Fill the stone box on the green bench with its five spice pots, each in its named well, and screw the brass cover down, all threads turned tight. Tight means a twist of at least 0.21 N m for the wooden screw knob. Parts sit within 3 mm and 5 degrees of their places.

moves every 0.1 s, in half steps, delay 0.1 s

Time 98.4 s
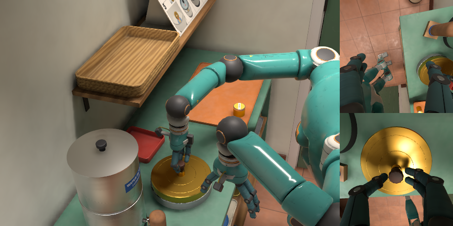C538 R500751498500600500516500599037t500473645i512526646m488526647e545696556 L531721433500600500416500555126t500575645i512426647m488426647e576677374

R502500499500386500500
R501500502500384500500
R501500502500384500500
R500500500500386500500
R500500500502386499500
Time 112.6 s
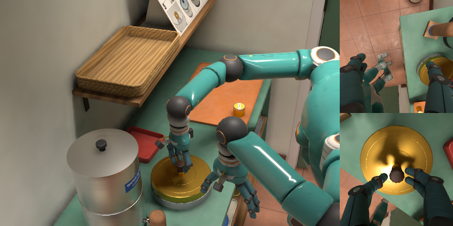C538 R500752498500600500427500569037t500472645i512526647m488526647e545696557 L531721433500600500416500555126t500575645i512426647m488426647e576677374

R500500500500386500500
R500500500500386500500
R500500500502386499500
R501500502502386499500
R500500500500386500500
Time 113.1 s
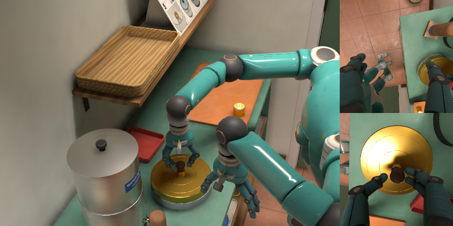C538 R500752498500600500402500479037t500472645i512526647m488526647e545696557 L531721433500600500416500555126t500575645i512426647m488426647e576677374

R498500501500394500500
R500500500500434500500
R500500500500476500500
hold
hold
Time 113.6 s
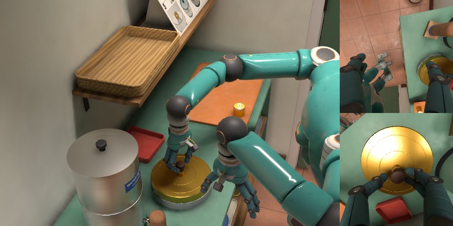C538 R500752498500600500426500433037t500472645i512526647m488526647e545696557 L531721433500600500416500555126t500575645i512426647m488426647e576677374

R500500500500506500500t500504500i500496500m500496500
R500500500500508500500i500495500m500495500
R500500500500510500500t500504500i500495500m500495500
R500500500500520500500t500504500i500495500m500495500
R502500499500558500500t500504500i500500499m500495500
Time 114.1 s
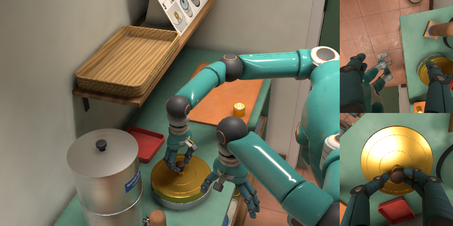C538 R500752498500600500416500446027t500478645i512521647m488522647e545696557 L531721433500600500416500555126t500575645i512426647m488426647e576677374

R502502499500594500500t500502501i500499500m500499500
R501502502500610500500t500509497i500491498m500491497
R500500500500616500500t500520491i500482494m500482493
R500500500500616500500t500522489i500480492m500480492
R500500500500616500500t500520490i500481493m500483493
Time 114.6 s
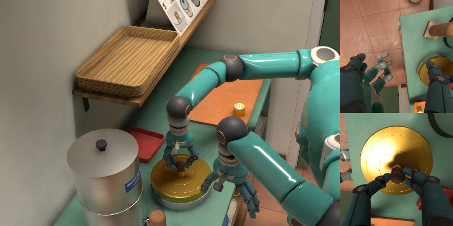C538 R500752498500600500411500546022t500481644i512520646m488519646e545696557 L531721433500600500416500555126t500575645i512426647m488426647e576677374

R501500502500616500500t500520491
R501498502498614501500m500484494
R501498502500616500500t500521490i500481493m500483494
R501498502500616500500
R501498502500614500500
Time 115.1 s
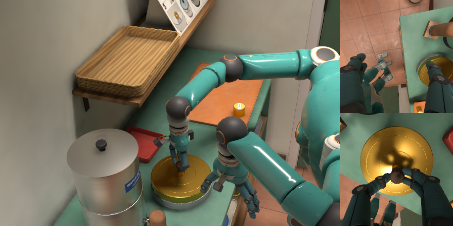C538 R500752497500600500489500599022t500480644i512520646m488519646e545696556 L531721433500600500416500555126t500575645i512426647m488426647e576677374

R502498504500616500500
R502498504500616500500t500523490
R502498504500616500500e498508501
R502498504498616501500i500483493m500485494
R502498504498614501500
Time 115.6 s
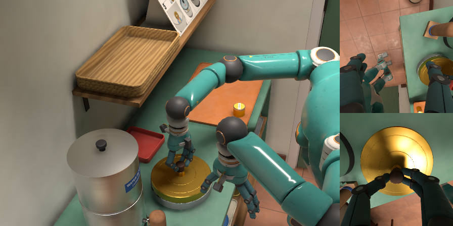C538 R499752498500600500589500546022t500479645i512518646m488518646e545697556 L531721433500600500416500555126t500575645i512426647m488426647e576677374

R502498504499616498500
R502500504499616498500
R502498504500614500500
R502498504500616500500
R503498503500616500500
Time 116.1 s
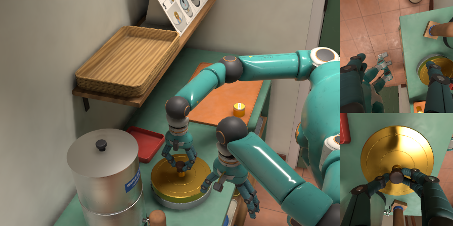C538 R499752498500600500587500451022t500479645i512518646m488518646e545697556 L531721433500600500416500555126t500575645i512426647m488426647e576677374

R504498505500614500500
R504498505499614498500
R503500503499616498500
R505498502500616500500
R505498502500606500500
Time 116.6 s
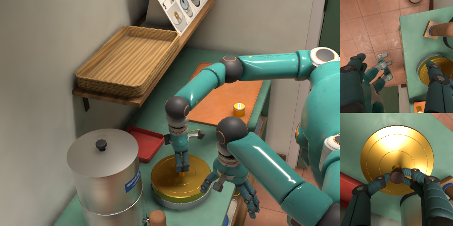C538 R499752498500600500498500400022t500480644i512519646m488519646e545697557 L531721433500600500416500555126t500575645i512426647m488426647e576677374

R504498500500566500500
R504498500500524500500t500521490
hold
hold
R500500500500500500500
hold
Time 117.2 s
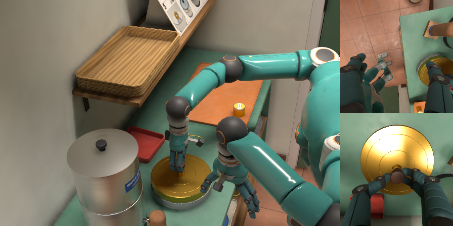C538 R499752498500600500468500405022t500481644i512520646m488519646e545697557 L531721433500600500416500555126t500575645i512426647m488426647e576677374

hold
hold
R503498501500496500500t500518492i500484494m500486495
R504498500500492500500t500508497i500493498m500494498
R503498501499484498500t500499500i500501500m500501500
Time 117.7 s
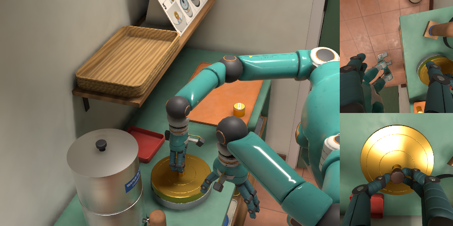C538 R499752498500600500472500404024t500480644i512521646m488520646e545697557 L531721433500600500416500555126t500575645i512426647m488426647e576677374

R503498501499470498500t500498500i500501500m500502500
R502500499500436500500t500497500i500502500m500502500
R502500499500404500500t500496500i500503500m500503500
R500500500500388500500
R500500500500386500500
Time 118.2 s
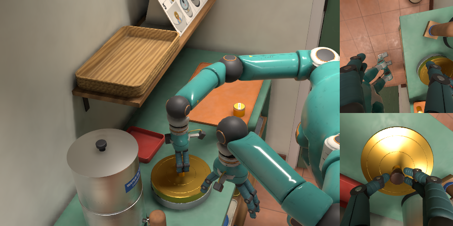C538 R500752498500600500537500407032t500476645i512524646m488524646e545697557 L531721433500600500416500555126t500575645i512426647m488426647e576677374

R499500498500386500500t500498500m500502500
R499500498501386502500t500498501i500501500
R499500498501386502500i500501500
R498500501502386499500i500501500
R499500498502386499500t500499500
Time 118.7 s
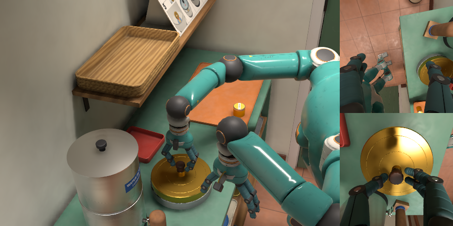C538 R500752498500600500599500489036t500473645i512526646m488526647e545697557 L531721433500600500416500555126t500575645i512426647m488426647e576677374

R499500498500386500500
R500500500500384500500
R500500500500384500500
R502500499500386500500
R502500499500386500500
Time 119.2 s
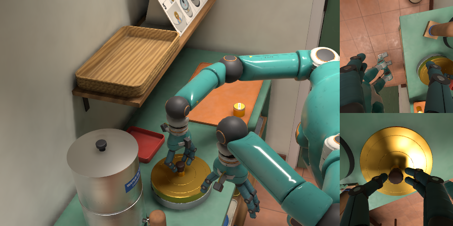C538 R500752498501600500547500588037t500473645i512526646m488526647e545697556 L531721433500600500416500555126t500575645i512426647m488426647e576677374

R500500500501386502500
R500500500501386502500
R500500500500386500500
R501500502502386499500
R503500501502384499500
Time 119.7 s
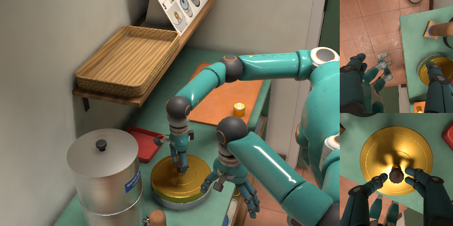C538 R500752498500600500453500588037t500473645i512526646m488526647e545697557 L531721433500600500416500555126t500575645i512426647m488426647e576677374

R502500499500386500500
R500500500500386500500
R501500502500386500500
R501500502500386500500
R500500500500386500500
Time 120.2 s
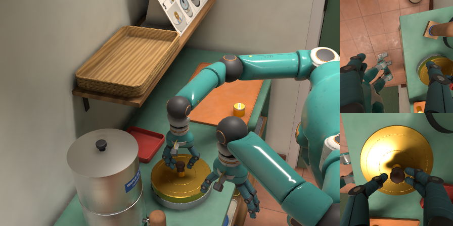C538 R500752498500600500400500500037t500473645i512526646m488526647e545697557 L531721433500600500416500555126t500575645i512426647m488426647e576677374

R500500500502384499500
R500500500502394499500
R500500500500432500500
hold
hold
